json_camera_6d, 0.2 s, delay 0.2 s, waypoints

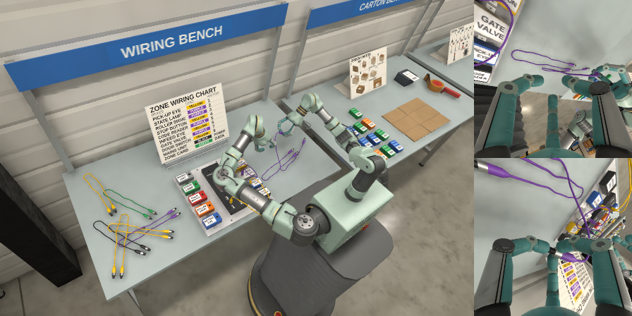R 253 -131 1670, -59 74 32, -57 -10 -82, 13, tips 0 -14 130, 13 7 131, -13 7 131. L 149 -65 1525, 31 36 88, -20 -88 43, 34, tips 0 25 147, 22 -13 147, -21 -13 146. Base. Camera 1332, 9 -63 -77
{"right": {"position": [0.253, -0.131, 1.670], "rotation": [0.573, 0.664, -0.480, -0.569, -0.099, -0.817], "gripper": 0.013, "thumb": [0.000, -0.014, 0.130], "index": [0.013, 0.007, 0.131], "middle": [-0.013, 0.007, 0.131]}, "left": {"position": [0.149, -0.065, 1.525], "rotation": [-0.930, 0.309, 0.198, -0.200, -0.879, 0.432], "gripper": 0.034, "thumb": [0.000, 0.025, 0.147], "index": [0.022, -0.013, 0.147], "middle": [-0.021, -0.013, 0.146]}, "base": [0.000, 0.000, 0.000]}

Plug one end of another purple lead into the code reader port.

{"right": {"position": [0.253, -0.131, 1.670], "rotation": [0.583, 0.664, -0.469, -0.564, -0.085, -0.822], "gripper": 0.000, "thumb": [0.000, -0.009, 0.127], "index": [0.000, 0.003, 0.122], "middle": [-0.001, 0.001, 0.123]}, "left": {"position": [0.198, -0.146, 1.566], "rotation": [-0.739, -0.402, 0.541, 0.404, -0.907, -0.122], "gripper": 0.034, "thumb": [0.000, 0.025, 0.147], "index": [0.022, -0.013, 0.147], "middle": [-0.021, -0.013, 0.146]}, "base": [0.000, -0.001, -0.001]}
